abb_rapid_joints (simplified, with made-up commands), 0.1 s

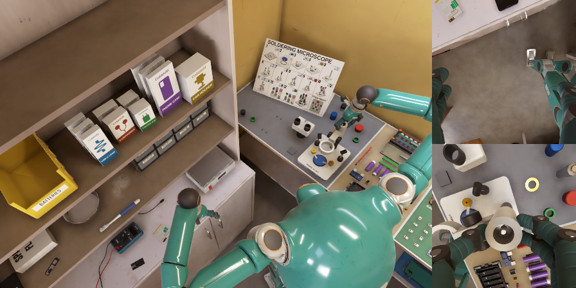R joints 97 94 -79 118 -78 78 -53, 418 -319 198, 15 6 -99, 16 -99 -3, 30, tips 0 -25 145, 12 22 146, -12 22 146. L joints 116 131 -96 138 -73 93 -61, 223 421 204, 0 0 -100, 0 -100 0, 126, tips 0 75 145, 12 -74 147, -12 -74 147. Torso joints 477. Base. Camera -198 390 1350, 54 -11 -84, -33 -94 -9
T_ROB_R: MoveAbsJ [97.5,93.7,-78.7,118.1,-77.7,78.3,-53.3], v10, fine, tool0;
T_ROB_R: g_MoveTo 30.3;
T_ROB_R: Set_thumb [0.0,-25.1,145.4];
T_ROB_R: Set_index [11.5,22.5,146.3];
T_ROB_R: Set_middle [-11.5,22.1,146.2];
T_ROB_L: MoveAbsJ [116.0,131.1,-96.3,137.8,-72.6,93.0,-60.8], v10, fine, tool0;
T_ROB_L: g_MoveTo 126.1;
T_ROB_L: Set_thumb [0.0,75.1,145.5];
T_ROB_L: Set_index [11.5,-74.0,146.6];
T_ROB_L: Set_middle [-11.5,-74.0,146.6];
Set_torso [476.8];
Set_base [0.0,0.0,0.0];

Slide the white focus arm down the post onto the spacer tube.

T_ROB_R: MoveAbsJ [95.5,93.7,-79.3,118.9,-79.2,76.2,-52.9], v150, fine, tool0;
T_ROB_R: g_MoveTo 15.3;
T_ROB_R: Set_thumb [0.0,-9.1,140.4];
T_ROB_R: Set_index [11.5,10.4,143.3];
T_ROB_R: Set_middle [-11.5,10.1,143.3];
T_ROB_L: MoveAbsJ [116.0,131.1,-96.3,137.9,-72.6,93.0,-60.7], v10, fine, tool0;
Set_base [-0.1,0.0,0.0];
